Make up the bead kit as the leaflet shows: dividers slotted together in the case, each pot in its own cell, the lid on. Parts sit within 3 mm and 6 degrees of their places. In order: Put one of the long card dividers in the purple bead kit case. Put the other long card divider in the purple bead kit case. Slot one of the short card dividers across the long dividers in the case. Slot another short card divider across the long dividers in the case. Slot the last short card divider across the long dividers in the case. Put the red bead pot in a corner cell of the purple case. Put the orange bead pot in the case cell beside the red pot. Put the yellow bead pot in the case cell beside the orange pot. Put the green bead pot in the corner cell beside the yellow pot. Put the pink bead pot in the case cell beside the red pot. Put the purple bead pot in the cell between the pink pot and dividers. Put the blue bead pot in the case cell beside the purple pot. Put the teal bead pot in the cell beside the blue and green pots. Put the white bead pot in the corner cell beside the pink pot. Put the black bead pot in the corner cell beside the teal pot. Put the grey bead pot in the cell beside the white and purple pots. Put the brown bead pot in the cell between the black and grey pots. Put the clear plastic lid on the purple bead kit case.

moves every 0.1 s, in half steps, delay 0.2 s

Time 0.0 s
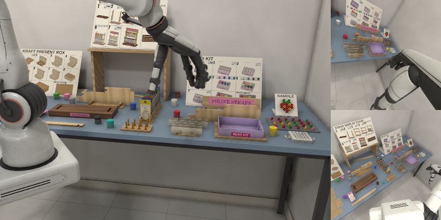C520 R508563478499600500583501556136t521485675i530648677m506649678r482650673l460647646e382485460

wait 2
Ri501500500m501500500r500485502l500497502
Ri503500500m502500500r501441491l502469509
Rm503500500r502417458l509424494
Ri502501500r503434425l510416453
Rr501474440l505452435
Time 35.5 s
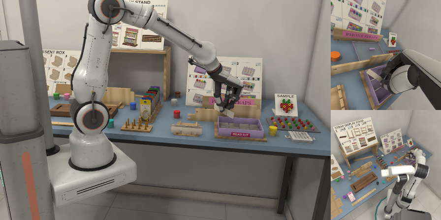C520 R571609558502600502591497542000t521556676i534576678m509576678r486561579l469560572e457505498

R560500494498534496500
R561502492498536496500
R560508494499536495500
R557516494498536496500
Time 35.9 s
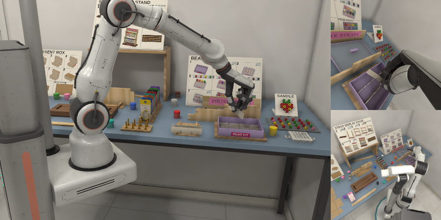C520 R585609557503600501599496517000t521556676i534576678m509576678r486561579l469560572e466508503

R545526494499534497500
R534534494499530497500
R516538496498518496500
R504536500497508498500
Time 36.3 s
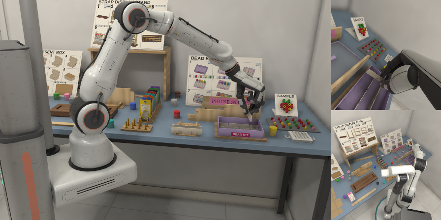C520 R596613555505600500599495490000t521556676i534576678m509576678r486561579l469560572e475513509

R497520501
R498506499
hold
hold
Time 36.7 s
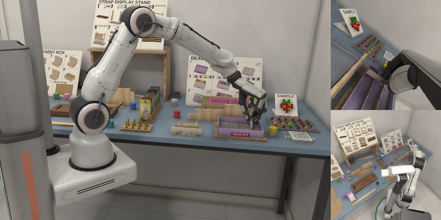C520 R598619555505600498599494484000t521556676i534576678m509576678r486561579l469560572e477515510

hold
R497500498498498499500
R497502498497498498500
R498506499497498498500
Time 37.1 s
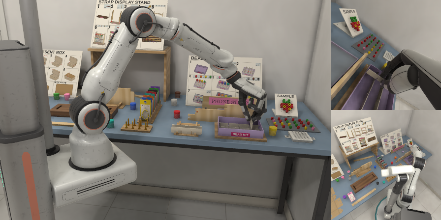C520 R598619555506600498599494485000t521556676i534576678m509576678r486561579l469560572e477515511

R499510497
R499512497
R498510499
R498510499
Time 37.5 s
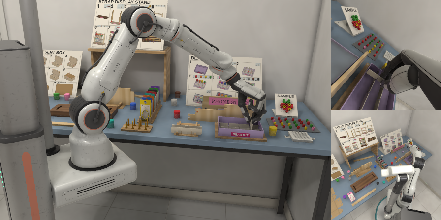C520 R598622555507600496599493486000t521556676i534576678m509576678r486561579l469560572e478516511

R498508499
R499508497
R498508499
R498510499
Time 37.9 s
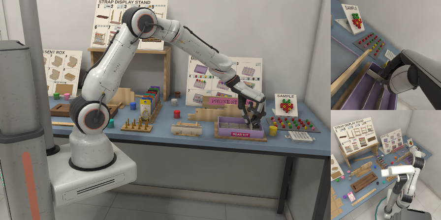C520 R598624555507600496599493486000t521556676i534576678m509576678r486561579l469560572e478516511

R498510499
R499508497
R500508500
R500510500
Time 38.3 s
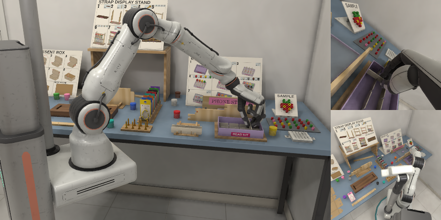C520 R598626555507600496599493486000t521556676i534576678m509576678r486561579l469560572e479517512

R498510499
R498510499
R498508499
R498506499
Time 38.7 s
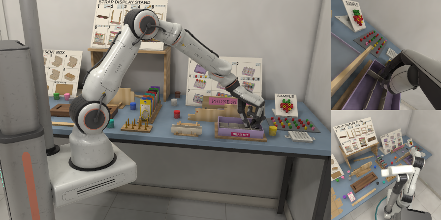C520 R598629555507600496599493486000t521556676i534576678m509576678r486561579l469560572e480517512

R499504497
Rt499505498m500496498
hold
hold
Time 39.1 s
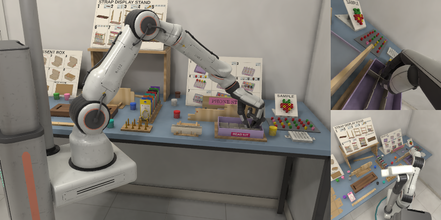C520 R598630555507600496599493486000t521556676i534576678m509576677r486561579l469560572e481518513

Rt500503499i500498499m500498499
Rt500501500i500499500m499500500
Rt500499500i500501500m500501500
Rt500499500i500502500m500502500
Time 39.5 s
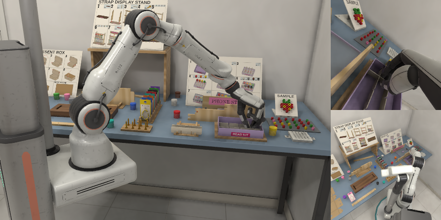C520 R598630555507600496599493486000t521556676i534576678m509576677r486561579l469560572e481518513

Rt500498500i500503500m500503500
R498498499t500497500i500503500m500503500
Rt500498500i500503500m500503500
Ri500503500m500503500
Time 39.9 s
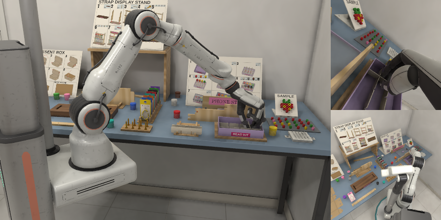C520 R598630555507600496599493486004t521553676i534579678m509578677r486561579l469560572e481518513

R500486500
R498464499m500502501
R497444498500496500500
R489432498500486500500r500498503l501498503
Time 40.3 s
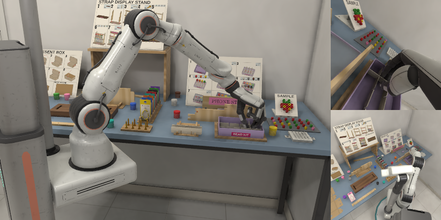C520 R598627555507600496599493486008t521552676i534582678m509581677r486561579l469560572e479517512

R478434498502476501500r500498505l500498505
R457450498502468501500t500499500r501496507l500497508
R443470498501462503500r500498508
R436480499501460503500l501500504
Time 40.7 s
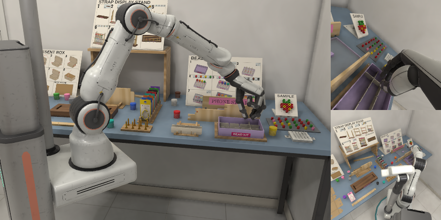C520 R593614555507600498600493502008t521552676i534582678m509581678r486558585l469557577e471511506

R433488500501462503500r499501505l501500502
R433492500501464503500r500500503l501500502
R436494499501464505500r500500503l500500502
R438496498501464505500l500500502
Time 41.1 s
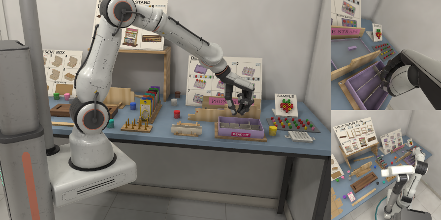C520 R578611555507600499595494531009t521551676i534582678m509581678r486557592l469556582e459506499

R437498500500466504500
R436500502500466504500l501499501
R434500501501464505500l501499501
R433500500501462505500
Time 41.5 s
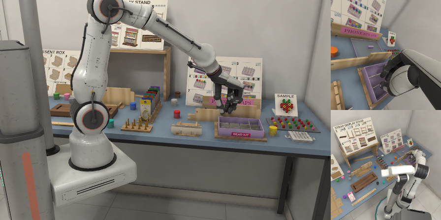C520 R565610556505600500584496555009t521551676i534582678m509581678r486557594l469556584e451503495

R433500500501462503500
R432502501500460504500
R432504501500460504500
R434506501500462504500
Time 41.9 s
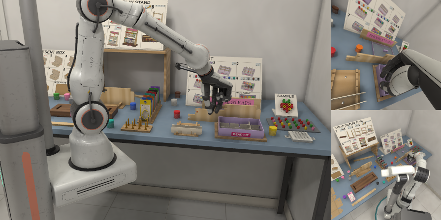C520 R550610556504600501564497577009t521551676i534582678m509581678r486557594l470555585e444502491

R433508500499462506500
R433514500499462506500
R434522501499462506500
R446530501500462504500
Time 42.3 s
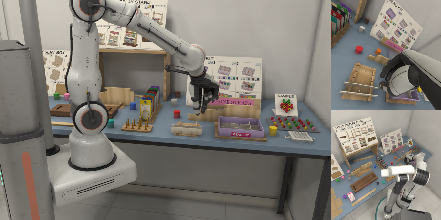C520 R536612556503600500540499592009t521551676i534582678m509581678r486557594l470555585e440502489

R460540502500466504500
R478544501500480504500
R491540499500490504500
R498522499
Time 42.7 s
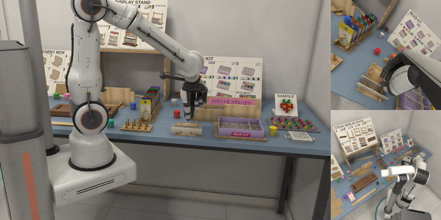C520 R527620557501600500517500598009t521551676i534582678m509581678r486557594l470555585e443502491

hold
hold
hold
R498506499
R498514499
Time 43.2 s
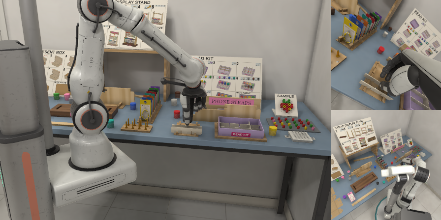C520 R527623557500600500516500599009t521551676i534582678m509581678r486557594l470555585e446502492

R498522499
R498526499
R499522497
R501512498
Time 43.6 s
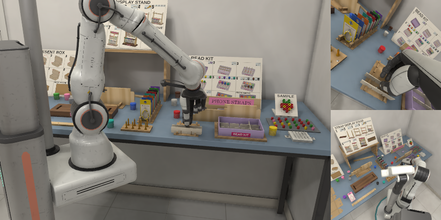C520 R527627557500600500516500599009t521551676i534582678m509581678r486557594l470555585e449503493

R500506500
hold
hold
hold
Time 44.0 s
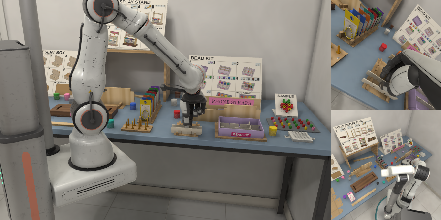C520 R527630557500600500516500599009t521551676i534582678m509581678r486557594l470555585e450503493

R500498496t500504500i500496500m500495500
R500498493
Rt500504500i500496500m500495500
R499496497t500504500i500496500m500496500
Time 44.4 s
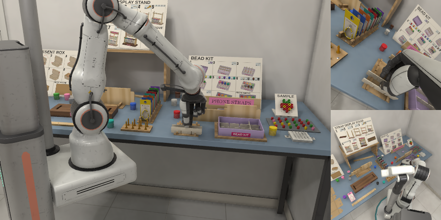C520 R527630556500600500516500599005t521553676i534580678m509578678r486557594l470555585e450503493

R498482499t500499500i500496500m500499500
R498466499500502500500t501502499i499500500m500499499
R501452498500508500500t501506498i499499499m500497498r500500497l500501497
R505446499500514500500t501508497r500500496l501501496
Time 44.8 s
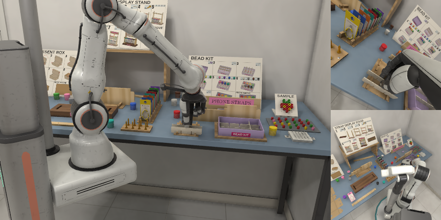C520 R527627556500600500516500599000t521554677i534575678m509576678r486557594l470555585e447503492

R519450500500524500500i500497499m500497499r500500496
R532462501500532500500r500500496l501501496
R542470500501536498500t500506499r500500496
R547478500501534498500r500501496l500501497
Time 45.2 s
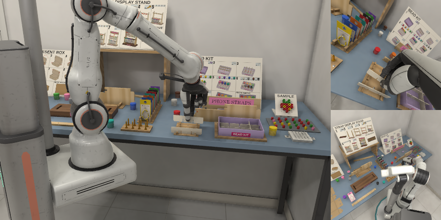C520 R530616556500600501531500595000t522556676i534576678m509575678r486557589l470556581e440502490

R548482501501534498500r500501496l500501497
R549486499501536498500
R551488500501536498500m499496498r499501496l500501497
R551492500501534498500
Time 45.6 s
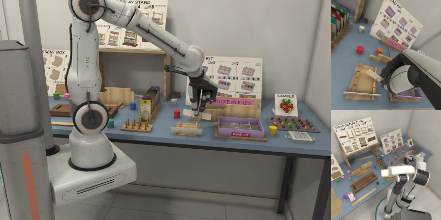C520 R540612556500600501555499584000t521556676i534576678m509575678r486558584l470558576e441502490

R551494500500534496500r500501497l500501497
R551492500500536496500
R551492500499536497500r500502499
R551494500499536497500
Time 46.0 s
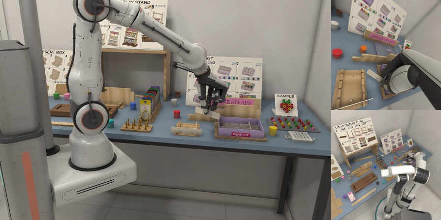C520 R552610556501600502575498566000t521556676i534576678m509575678r486559580l469559573e445502492

R553496501500536496500
R553498501500536496500
R552498498499536497500
R551498500498534496500
